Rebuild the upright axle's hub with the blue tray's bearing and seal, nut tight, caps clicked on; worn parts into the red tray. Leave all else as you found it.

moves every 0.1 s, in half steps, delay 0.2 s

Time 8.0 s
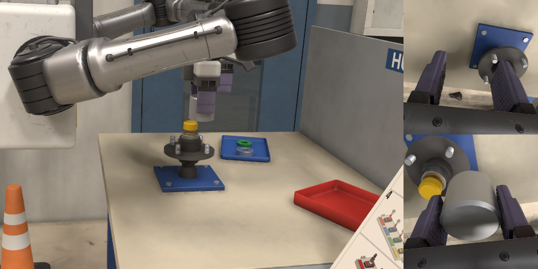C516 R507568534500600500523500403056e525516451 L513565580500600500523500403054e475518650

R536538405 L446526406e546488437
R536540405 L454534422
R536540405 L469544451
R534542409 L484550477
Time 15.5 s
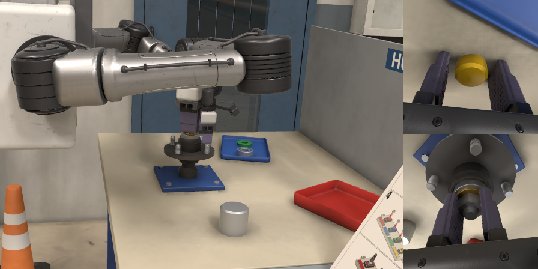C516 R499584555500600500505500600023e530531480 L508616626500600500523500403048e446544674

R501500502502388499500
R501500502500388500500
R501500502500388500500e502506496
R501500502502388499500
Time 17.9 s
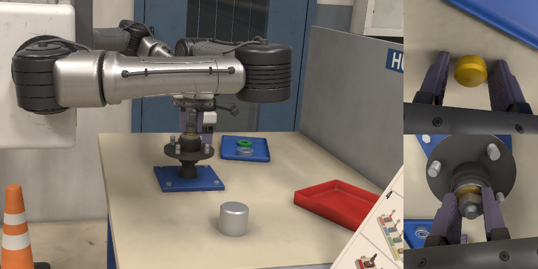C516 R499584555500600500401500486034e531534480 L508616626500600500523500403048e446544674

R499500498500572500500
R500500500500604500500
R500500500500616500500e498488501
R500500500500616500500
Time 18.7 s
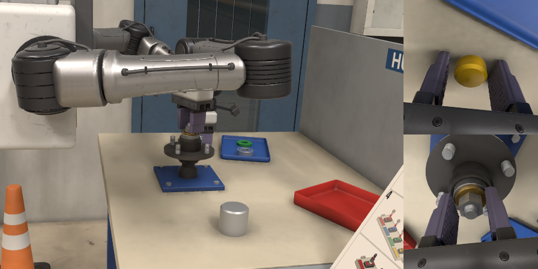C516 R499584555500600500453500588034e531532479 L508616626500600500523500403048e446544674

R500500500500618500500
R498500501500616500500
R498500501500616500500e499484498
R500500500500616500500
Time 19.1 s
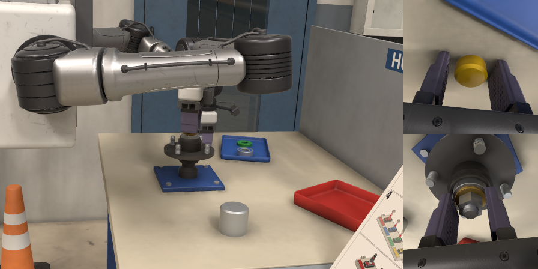C516 R499584555500600500538500593034e530530480 L508616626500600500523500403048e446544674

R502498499500616500500
R500500500500616500500
R500500500500616500500e497482502
R500500500500616500500
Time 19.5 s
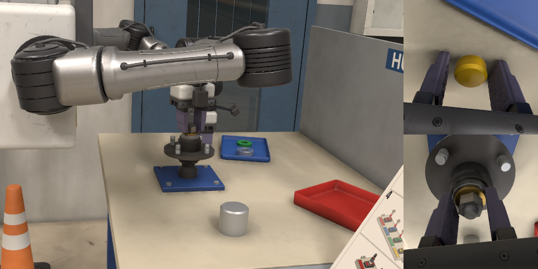C516 R499584555500600500595500531034e530527480 L508616626500600500523500403048e446544674

R500500500500618500500
R500500500501616502500
R500500500501616502500e498484497
R500500500500616500500
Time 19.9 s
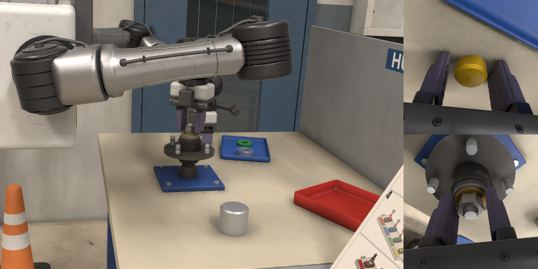C516 R499584555500600500585500447034e529524480 L508616626500600500523500403048e446544674

R500498500500616500500
R500500500500618500500
R500500500500616500500e495480503
R500500500500590500466
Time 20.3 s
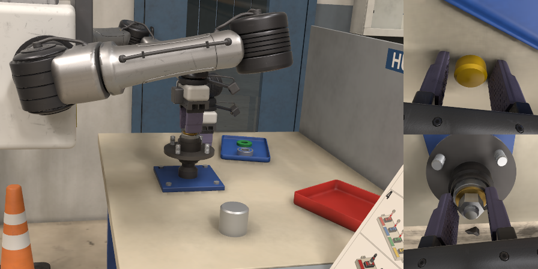C516 R499584555500600500524500403034e529522480 L508616626500600500523500403048e446544674

R500500500500544500500
hold
hold
hold
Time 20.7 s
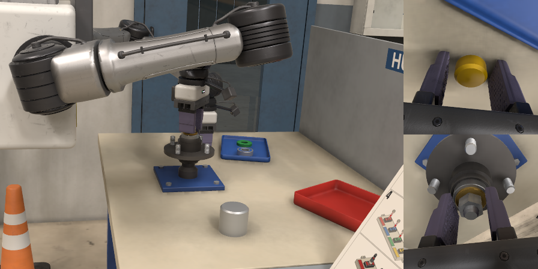C516 R499584555500600500462500407034e528519481 L508616626500600500523500403048e446544674

hold
hold
hold
R500500500501474502500
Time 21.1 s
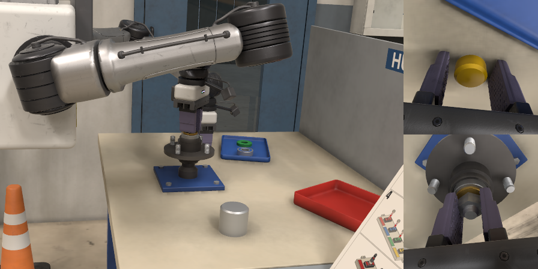C516 R499584555500600500462500407023e528519481 L508616626500600500523500403048e446544674

R500500500501428502500
R500500500500394500500e503514498
R500500500500384500500
R500500500500384500500
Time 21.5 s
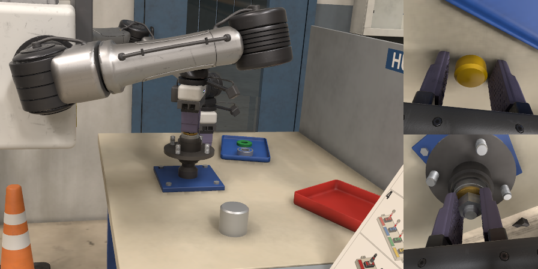C516 R499584555500600500497500400023e528520481 L508616626500600500523500403048e446544674

R500500500500382500500
R500500500500382500500e501510502
R500500500500384500500
R500500500500384500500
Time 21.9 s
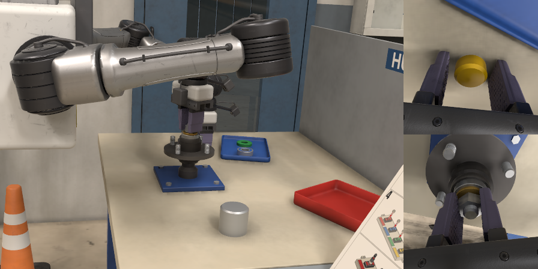C516 R499584555500600500582500442023e529524480 L508616626500600500523500403048e446544674

R500500500500382500500
R500500500500382500500e502510499
R500500500500382500500
R500500500500384500500
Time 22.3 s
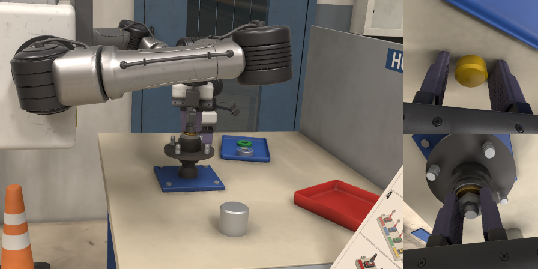C516 R499584555500600500599500515023e530527480 L508616626500600500523500403048e446544674

R500500500500384500500
R500500500500382500500e502508499
R500500500500384500500
R500500500500384500500
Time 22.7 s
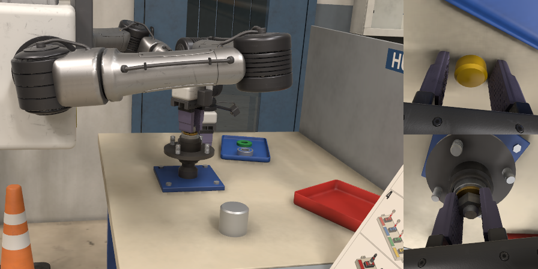C516 R499584555500600500542500591023e530530480 L508616626500600500523500403048e446544674

R500500500500384500500
R500500500500382500500e502508499
R500500500500382500500
R500500500500384500500
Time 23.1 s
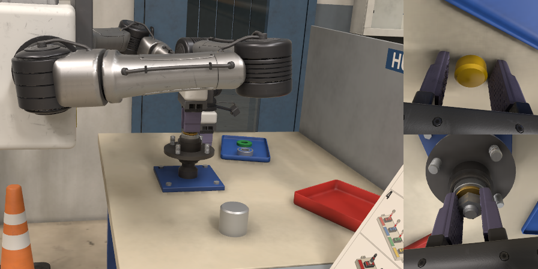C516 R499583555500600500458500591023e531532480 L508616626500600500523500403048e446544674

R500500500500384500500e500506500
R500500500500384500500
R500500500500384500500
R500500500500408500500
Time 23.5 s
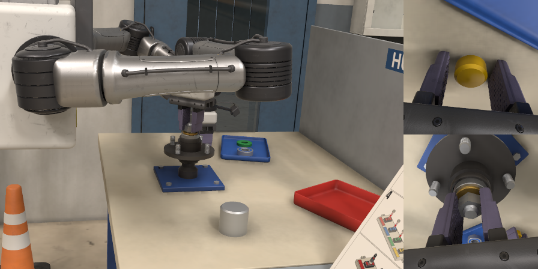C516 R499583555500600500403500526023e531534480 L508616626500600500523500403048e446544674

R500500500500454500500
hold
hold
R500500500500500500511
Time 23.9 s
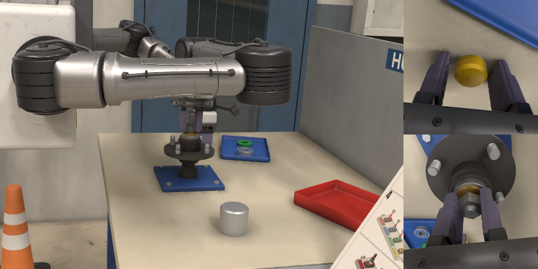C516 R499583555500600500401500484023e531535480 L508616626500600500523500403048e446544674

hold
hold
hold
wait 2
R500500500500510500500
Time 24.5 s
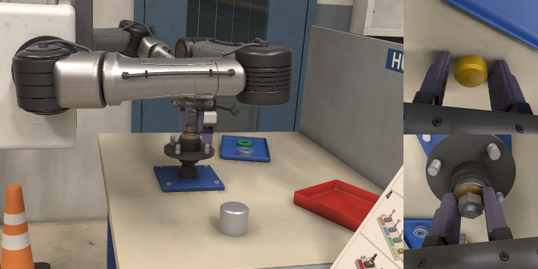C516 R499583555500600500401500484034e531535480 L508616626500600500523500403048e446544674

R500500500500550500500e501492497
R500500500500592500500
R500498500500612500500
R500500500500614500500e498488501
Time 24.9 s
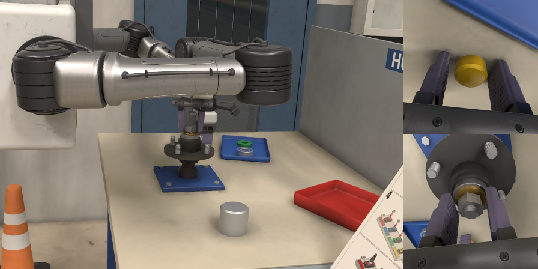C516 R499583555500600500400500510034e531534480 L508616626500600500523500403048e446544674

R500500500500616500500
R500500500500616500500
R500500500500616500500
R500500500500618500500e498488501
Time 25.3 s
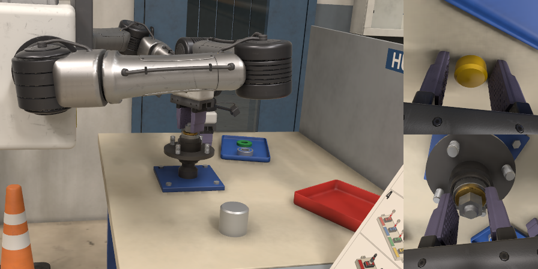C516 R499583555500600500442500582034e531532480 L508616626500600500523500403048e446544674

R500500500500616500500
R500500500500616500500
R500500500500616500500e498486501
R500500500500616500500
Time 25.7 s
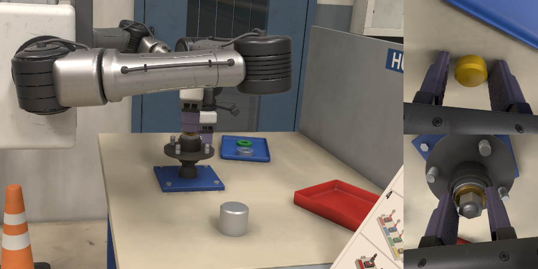C516 R499583555500600500526500597034e530530480 L508616626500600500523500403048e446544674

R500500500500616500500
R500500500500616500500e497484502
R500498500500616500500
R500500500500618500500
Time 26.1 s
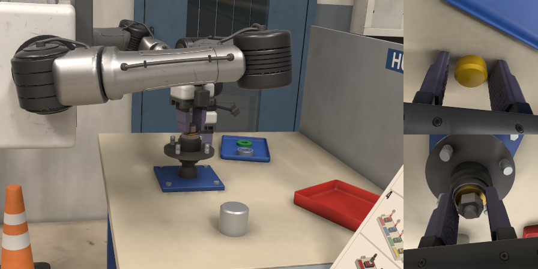C516 R499583555500600500590500543034e530527480 L508616626500600500523500403048e446544674

R500500500500618500500
R500500500501616502500e497484499
R500500500501616502500
R502500499500616500500
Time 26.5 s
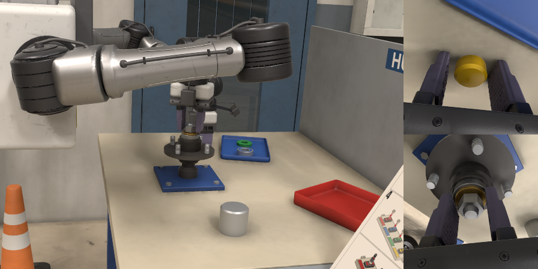C516 R499583555500600500591500458034e529524480 L508616626500600500523500403048e446544674

R500500500500616500500
R500500500500616500500e495480503
R500500500500616500500
R500498500500608500466
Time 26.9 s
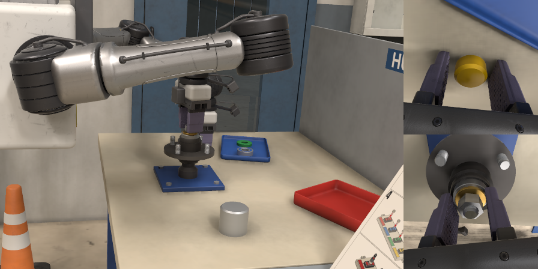C516 R499583555500600500526500403034e529521480 L508616626500600500523500403048e446544674

R500500500500568500500
R500500500500524500500
hold
hold
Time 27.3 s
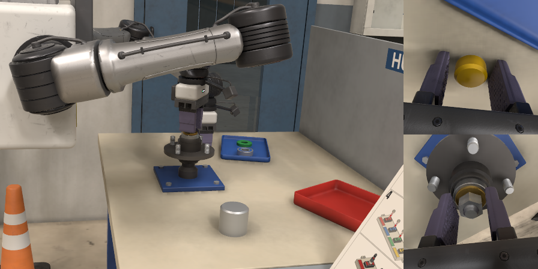C516 R499583555500600500464500407034e528519481 L508616626500600500523500403048e446544674

hold
hold
hold
R500500500500492500500
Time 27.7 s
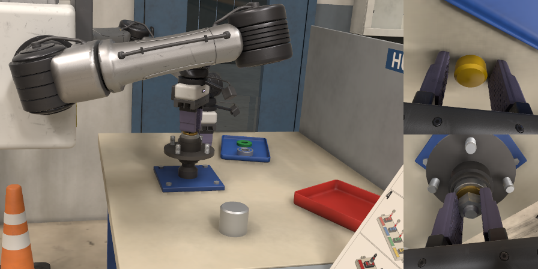C516 R499583555500600500464500407023e528519481 L508616626500600500523500403048e446544674

R500500500500452500500
R500500500500408500500e502508499
R500500500500388500500
R500500500500384500500
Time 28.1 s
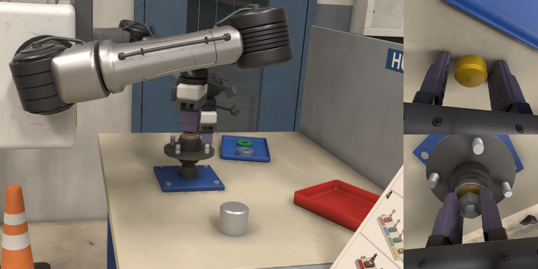C516 R499583555500600500498500400023e528520480 L508616626500600500523500403048e446544674

R500500500500384500500
R500500500500384500500
R500500500500384500500e502510499
R500500500500382500500
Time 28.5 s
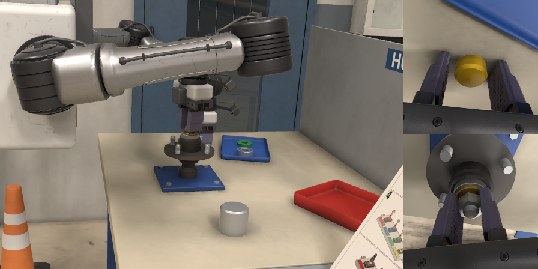C516 R499583555500600500575500434023e529524480 L508616626500600500523500403048e446544674

R500500500500382500500
R500500500500384500500
R500500500500384500500e501508502
R500500500500384500500
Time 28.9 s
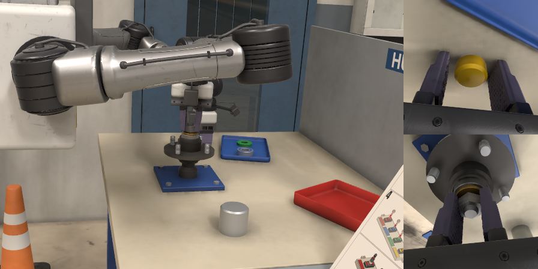C516 R499583555500600500599500516023e530527480 L508616626500600500523500403048e446544674

R500500500500384500500
R500500500500384500500
R500500500500384500500e502508499
R500500500500384500500
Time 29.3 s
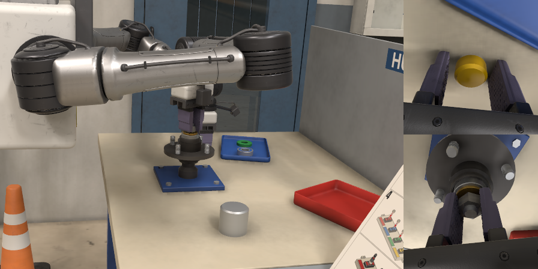C516 R499583555500600500552500586023e530530480 L508616626500600500523500403048e446544674

R500500500500384500500
R500500500500382500500
R500500500500382500500e500504500
R500500500500384500500
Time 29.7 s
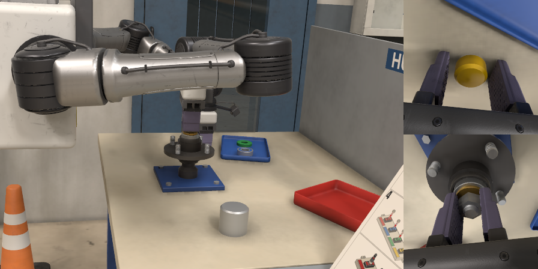C516 R499583555500600500467500594023e531532480 L508616626500600500523500403048e446544674

R500500500500384500500
R500500500500384500500
R500500500500382500500e502506496
R500500500500390500500
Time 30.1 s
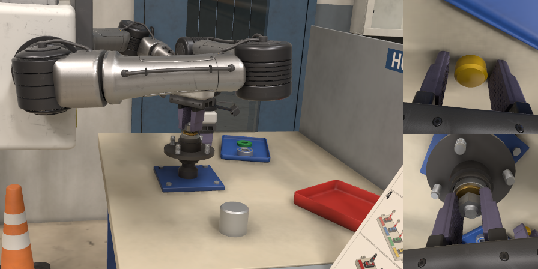C516 R499583555500600500407500536023e531534480 L508616626500600500523500403048e446544674

R500500500500432500500
R500500500500476500500
hold
hold
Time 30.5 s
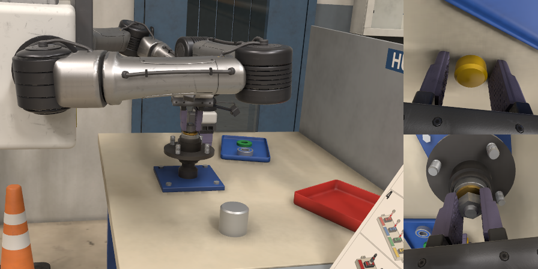C516 R499583555500600500401500484023e531535480 L508616626500600500523500403048e446544674

R500500500500500500511
hold
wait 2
R500500500500508500500
R500500500500548500500
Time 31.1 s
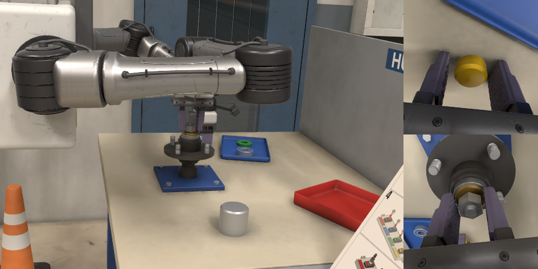C516 R499583555500600500401500484034e531535480 L508616626500600500523500403048e446544674

R500500500500592500500
R500500500500612500500e498488501
R500500500500616500500
R500500500500618500500
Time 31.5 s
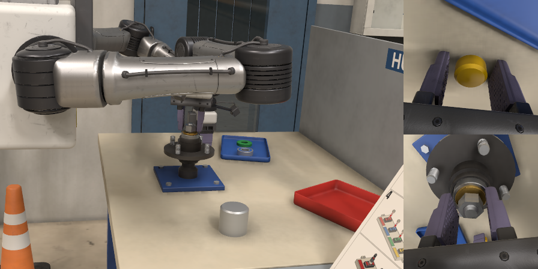C516 R499583555500600500404500529034e531534480 L508616626500600500523500403048e446544674

R500500500500618500500
R500500500500616500500e499484498
R500500500500616500500
R500500500500616500500
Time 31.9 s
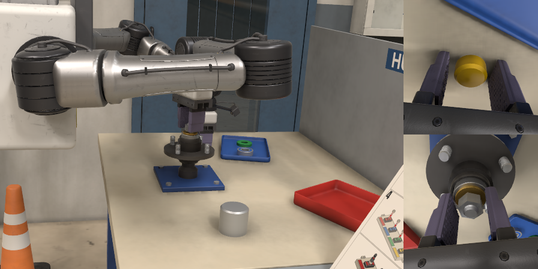C516 R499583555500600500462500592034e530532479 L508616626500600500523500403048e446544674

R500500500500616500500
R500500500500616500500
R500500500500616500500e499484498
R500500500500616500500
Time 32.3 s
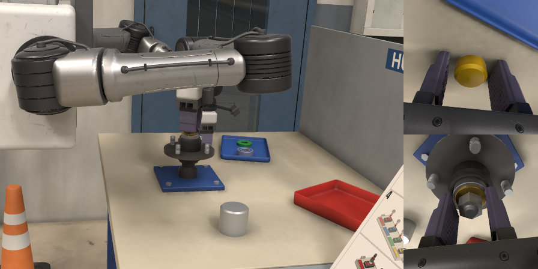C516 R499583555500600500546500589034e530530479 L508616626500600500523500403048e446544674

R500498500500616500500
R500500500500618500500
R500500500500616500500e497484502
R500500500500616500500
